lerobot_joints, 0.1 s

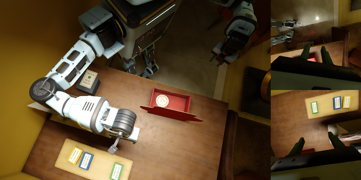R joints 121 77 -103 112 83 -95 88, 409 -463 320, 16 -20 -97, -81 -58 -1, 82. L joints 81 42 -68 113 -100 103 -15, 413 188 239, 1 0 -100, 99 13 1, 36. Torso joints 510. Base. Camera 441 -428 1074, -22 19 -96, 64 77 0
{"right_j1.pos": 121.3, "right_j2.pos": 77.0, "right_j3.pos": -103.0, "right_j4.pos": 111.8, "right_j5.pos": 82.8, "right_j6.pos": -95.1, "right_j7.pos": 87.7, "right_grip.pos": 74, "left_j1.pos": 81.1, "left_j2.pos": 41.6, "left_j3.pos": -68.5, "left_j4.pos": 112.5, "left_j5.pos": -99.8, "left_j6.pos": 103.4, "left_j7.pos": -15.4, "left_grip.pos": 33, "t1.pos": 510.4, "forward.pos": 0.0, "left.pos": 0.0, "turn_left.pos": 0.0}

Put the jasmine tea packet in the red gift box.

{"right_j1.pos": 123.6, "right_j2.pos": 75.6, "right_j3.pos": -107.6, "right_j4.pos": 101.8, "right_j5.pos": 81.2, "right_j6.pos": -91.0, "right_j7.pos": 79.7, "right_grip.pos": 74, "left_j1.pos": 81.1, "left_j2.pos": 41.6, "left_j3.pos": -68.5, "left_j4.pos": 112.5, "left_j5.pos": -99.8, "left_j6.pos": 103.4, "left_j7.pos": -15.4, "left_grip.pos": 33, "t1.pos": 510.5, "forward.pos": 0.0, "left.pos": 0.2, "turn_left.pos": 0.0}
